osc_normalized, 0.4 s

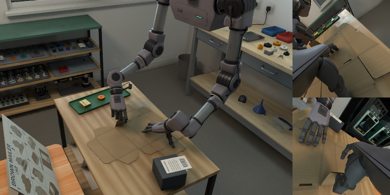R 426 -72 837, 6 11 -99, 43 89 13, 29, tips 16 16 109, 24 77 109, 5 44 75, -11 40 66, -27 38 60. L 313 113 776, 0 0 -100, -4 100 0, 96, tips 15 38 107, 29 -129 107, 5 -132 105, -19 -130 105, -45 -123 84. Base. Camera 1105 878 1742, -56 -63 -54, -77 64 4

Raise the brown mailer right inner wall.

[-0.218, -0.512, 0.075, 0.000, 0.000, 0.000, 0.39, 0.000, 0.000, 0.000, 0.000, 0.000, 0.000, 0.000, 0.000, 0.000, 0.000, 0.000, 0.000, 0.000, 0.000, 0.000, 0.000, 0.000, 0.000, 0.000, 0.000, 0.000, -1.00, 0.000, 0.000, 0.000, 0.000, 0.000, 0.000, 0.000, 0.000, 0.000, 0.000, 0.000, 0.000, 0.000, 0.000, 0.000, 0.000, 0.000, 0.000]
